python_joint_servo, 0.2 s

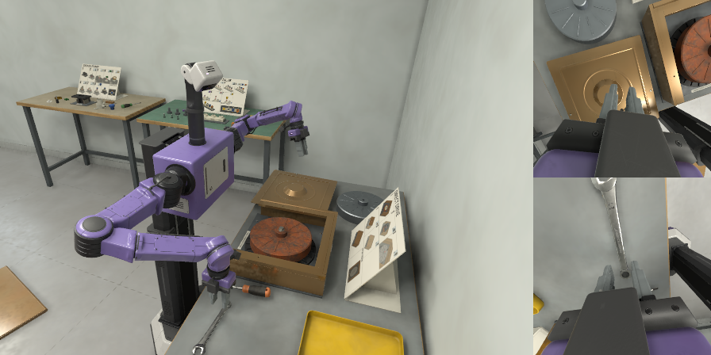R joints 74 101 90 134 -72 -92 153, 328 -377 65, 0 0 -100, -100 3 0, 32. L joints 115 108 92 128 -42 -113 35, 377 408 275, 34 -16 -93, -42 -91 0, 18. Torso joints 741. Base. Camera 716 -1067 941, -29 83 -47, 94 35 3
right.servo_j([1.288, 1.762, 1.573, 2.344, -1.250, -1.600, 2.678])
right.gripper.move(0.032)
left.servo_j([1.999, 1.876, 1.608, 2.239, -0.728, -1.970, 0.615])
left.gripper.move(0.018)
torso.move(0.741)
base.move(0.000, 0.000, 0.000)

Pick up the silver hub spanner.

right.servo_j([1.247, 1.745, 1.484, 2.286, -1.388, -1.464, 2.600])
